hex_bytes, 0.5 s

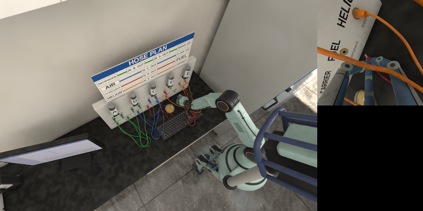R 210 1183 695, -26 68 69, 27 73 -62, 2, tips 0 -5 142, 11 2 145, -11 2 145. Base. Camera 1216, 1 89 46, 100 -1 0

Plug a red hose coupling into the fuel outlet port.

7FD88C87E7FC7FF85AFFF8008008007F87F27F580B7F27F8800800800
